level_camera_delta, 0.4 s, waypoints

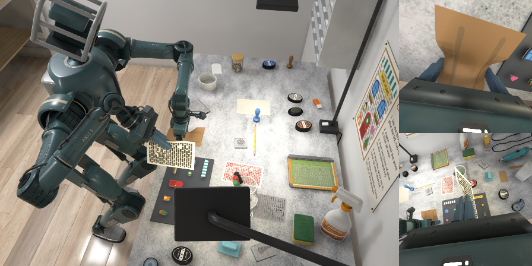R -110 782 679, 69 71 -13, -18 0 -98, 0. L -86 1074 962, 1 100 0, -17 0 -99, 92. Base. Camera 1086, -1 73 68, 100 2 0

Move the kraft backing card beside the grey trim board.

R500500500500500500501 L497504501501500500514 B500500500
